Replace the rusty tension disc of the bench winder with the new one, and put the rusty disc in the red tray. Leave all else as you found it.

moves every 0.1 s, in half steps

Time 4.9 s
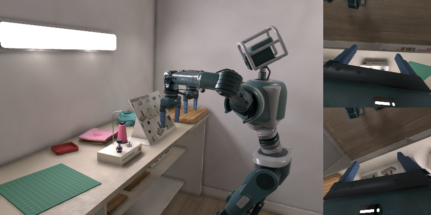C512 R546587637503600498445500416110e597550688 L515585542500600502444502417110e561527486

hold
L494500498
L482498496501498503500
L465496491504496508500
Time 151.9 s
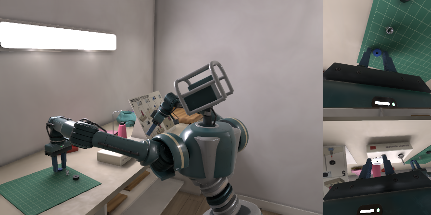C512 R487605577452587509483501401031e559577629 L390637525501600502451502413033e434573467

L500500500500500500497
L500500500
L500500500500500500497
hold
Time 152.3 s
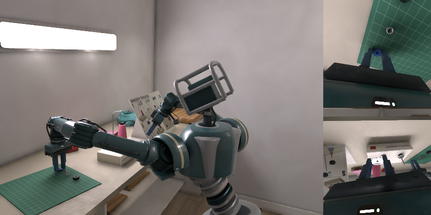C512 R487605577452587509483501401031e559577629 L390637525500600502451502413028e434573467

L500500500500500500497
hold
L500500500500500500497
hold
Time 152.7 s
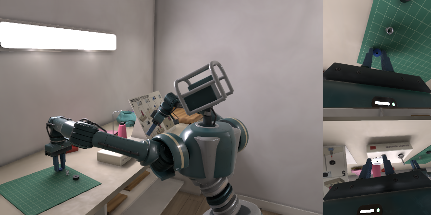C512 R487605577452587509483501401031e559577629 L390637525500600502451502413023e434573467

L500500500500500500497
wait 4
R496500499500498500500 L500494500500502500500
R493500495 L499488502500504500500
R488500491501498498500 L499476502500506500500
R483498487501496498500 L502466501500510500500
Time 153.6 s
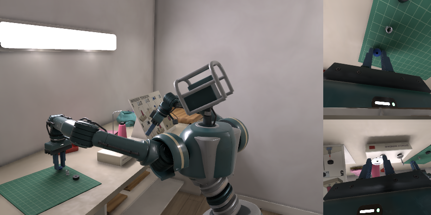C512 R485605576452587508485501401031e557577628 L390634526501600502449502414023e434572467

R478496484499494497500 L505460504501516503500
R473496481499492497500 L512458507503520503500
R471496481499492496500 L522464510507524505500
R469496480501492496500 L529474515508530507500
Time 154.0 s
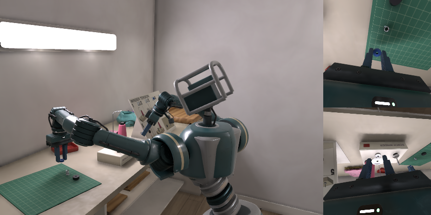C512 R480604573454588506489501401031e552577625 L392627526499600504439502421023e436570465

R467496479501494496500 L534478517510532508500
R467496479499494496500 L534478517510530508500
R467496479499492496500 L534480517510530508500
R467496479499492496500 L536480519511532506500
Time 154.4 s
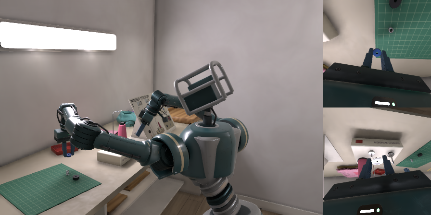C512 R472603568457590503496501400031e545576619 L400621530494599513420503440023e438570459

R467494479499492496500 L536476519511532506500
R468494478499492496500 L536476519510532508500
R469494480499492497500 L536478519510530508500
R469494480499492497500 L536482519511530506500
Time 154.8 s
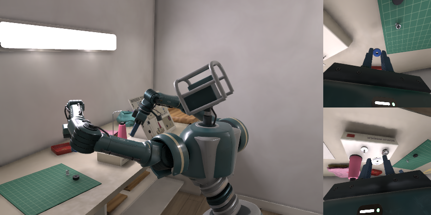C512 R465602564460592500501501400031e539575614 L407617534492597522408502460023e439572455

R469496480499492496500 L537488520512532502500
R469498480499492496500 L540494519513532500500
R466502481501494496500 L541494521513532500500
R468506482501494496500 L539494523513530500500
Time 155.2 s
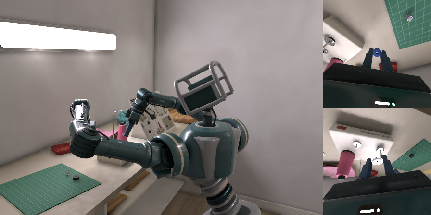C512 R458601559464593498507501400031e533574607 L415615538497595532401503483023e439574452

R468506484501494496500 L539496521513530500500
R469506486499494497500 L538498518512530502500
R476508489499496497500 L533496514510524502500
R485512495 L527496512508518501500
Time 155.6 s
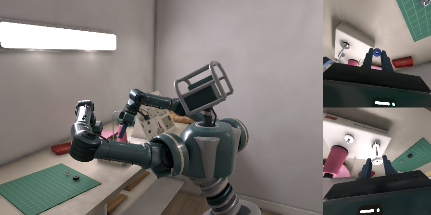C512 R452603556466594496511500401031e528575601 L423614542503592540400502505023e439576450

R494512498 L518496509506514500500
R498508499 L510498508504508499500
R500504500
R500502500500498500500
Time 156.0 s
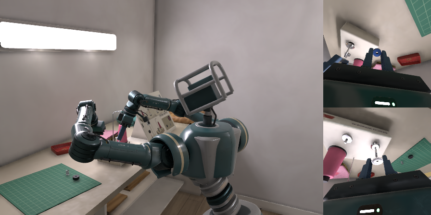C512 R451605556466594497511500401031e528576601 L426613543506590543401501511023e439577450

R500500500
R500498500500500500500
hold
R500502500
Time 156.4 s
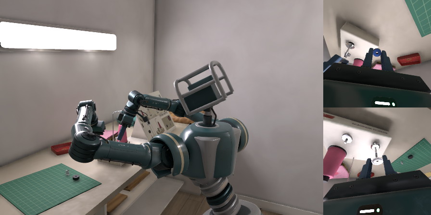C512 R451605556466594496512500401031e528576601 L425614543506590542401501511023e439577450

R502504501
R502504501
R502504501
R502504501
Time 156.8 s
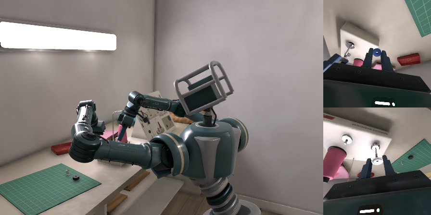C512 R451606556466594496512500401031e528576601 L425614543506590542401501511023e439577450

R502502501
hold
hold
R502502501
R502504501
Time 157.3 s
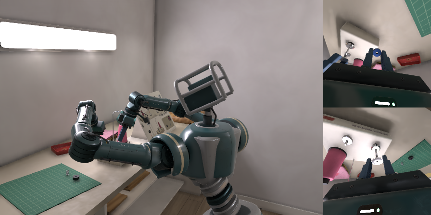C512 R452606556466594496512500401031e528577602 L425614543506590542401501511023e439577450

R499504502
R499504502
R500506500
R500506500
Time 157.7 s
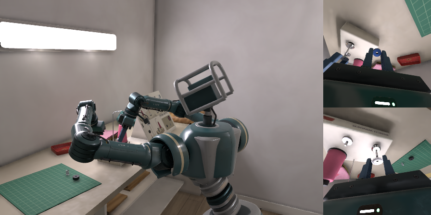C512 R451607556466594496512500401031e528577602 L425614543506590542401501511023e439577450

R500506500
R500508500
R500508500
R500506500
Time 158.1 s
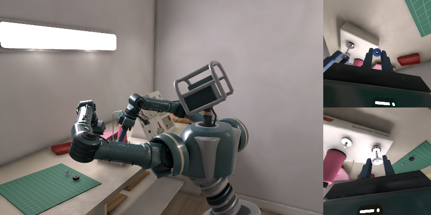C512 R451609556466594496512500401031e528578603 L425614543506590542401501511023e439577450

hold
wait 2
R500502500
R500506500
R500510500
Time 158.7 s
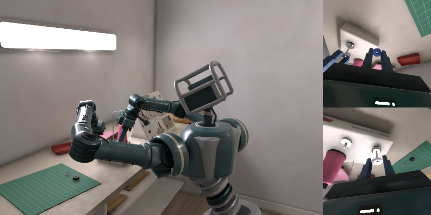C512 R451610556466594496512500401031e528578603 L425614543506590542401501511023e439577450

R500512500
R502514501
R502514501
R500516500
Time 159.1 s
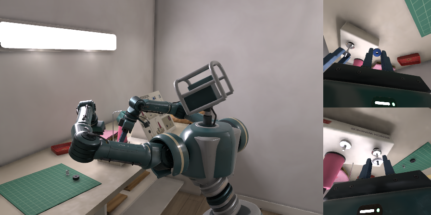C512 R452612556466594496512500401031e528580604 L425613543506590542401501511023e439577450

R500520500
R500524500
R500516500
R502512501
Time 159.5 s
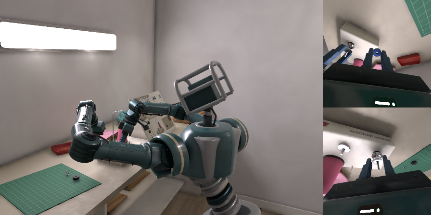C512 R452616556466594496512500401031e528582604 L425614543506590542401501511023e439577450

R502512501
R501510503
R501508503
hold
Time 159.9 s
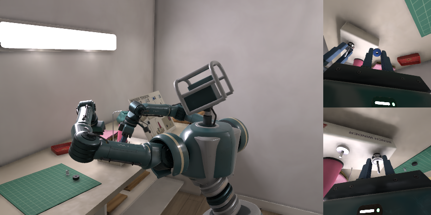C512 R452618556466594496512500401031e528583605 L425614543506590542401501511023e439577450

hold
hold
R500502500
R500504500
R502506501
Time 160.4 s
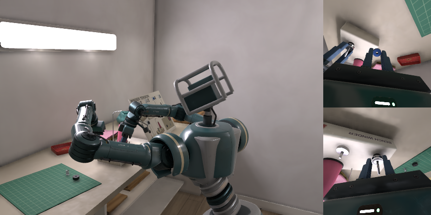C512 R452618556466594496512500401031e528583605 L425614543506590542401501511023e439577450

hold
hold
hold
R501502503501500498515
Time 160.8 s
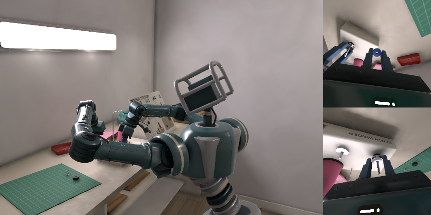C512 R452618556466594496512500401032e528583605 L425614543506590542401501511023e439577450

hold
hold
hold
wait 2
R503492499
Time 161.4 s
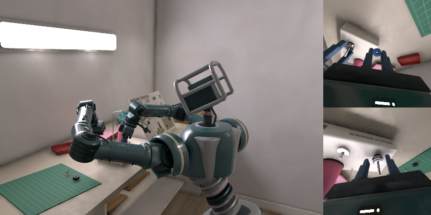C512 R452619557467594497512501401046e528583605 L425614543506590542401501511023e439577450

R506484500
R511470500
R516458502
R524450504499502502500
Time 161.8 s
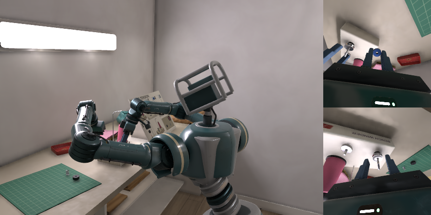C512 R453614557467594497512500401046e529580605 L425614543506590542401501511023e439577450

R529452508
R539462514501506504500
R547474522499512508500
R550486531498514510500 L502500501498498499500
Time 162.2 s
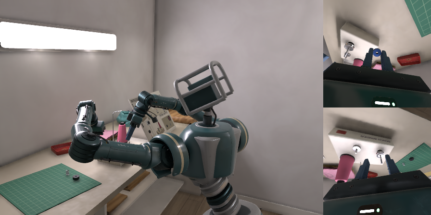C512 R462604560463593498506501400046e536576611 L425614543506590543401501511023e439577450

R550494538501512509496 L506498502498496499500
R549500539502514507500 L508496503496490501500
R550502538500514506496 L511494504494484500500
R552504538500514506500 L517494506492478497500
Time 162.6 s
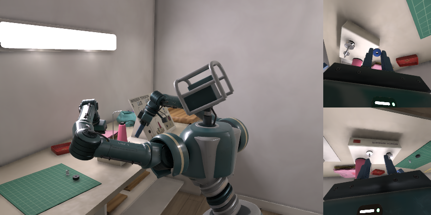C512 R473604568457590503496501400039e546576620 L427613544503592540400502504023e439575451

R552504538502514507496 L519494507491474497500
R547504534502514507500 L521492508488470498500
R540504532500512506496 L521490508488470498500
R530502524501508504500 L521490508488470498500
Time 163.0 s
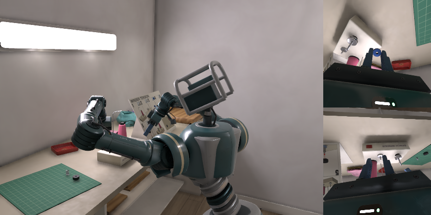C512 R484605575452587507486501401031e556577627 L432611546497594533402503483023e440567455

R520502514501506503500 L521492508489470496500
L521492508489470496500
R501500503 L520492509488470498500
R499500502 L520492509488470498500
